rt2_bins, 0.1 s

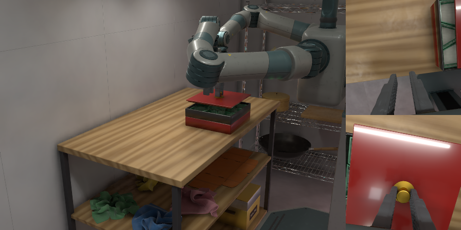R 505 40 137, -1 -1 -100, 3 -100 1, 26. L 420 320 227, 0 0 -100, 1 -100 0, 26. Base. Camera -257 1650 637, 51 -80 -33, -85 -53 -1

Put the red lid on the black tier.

0 125 133 125 128 128 128 255 128 128 128 128 128 128 204 128 128 128
